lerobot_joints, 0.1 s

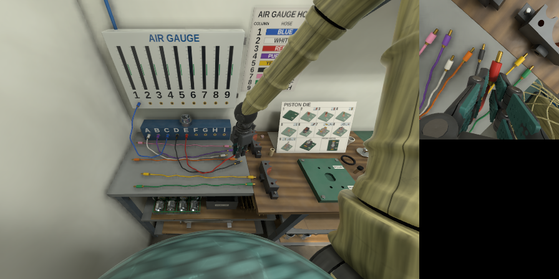R joints 147 16 7 128 -47 -26 118, 576 -250 1005, 1 -3 -100, -98 -22 0, 13. Torso joints 711. Base. Camera 130 -15 1563, 70 -14 -70, -19 -98 0
{"j1.pos": 146.7, "j2.pos": 16.2, "j3.pos": 6.7, "j4.pos": 127.9, "j5.pos": -46.9, "j6.pos": -26.4, "j7.pos": 117.8, "grip.pos": 12, "t1.pos": 711.0, "forward.pos": 0.0, "left.pos": 0.0, "turn_left.pos": 0.0}

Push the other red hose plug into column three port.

{"j1.pos": 147.7, "j2.pos": 17.0, "j3.pos": 12.8, "j4.pos": 125.4, "j5.pos": -45.6, "j6.pos": -32.4, "j7.pos": 113.2, "grip.pos": 0, "t1.pos": 711.8, "forward.pos": 0.0, "left.pos": 0.0, "turn_left.pos": 0.0}
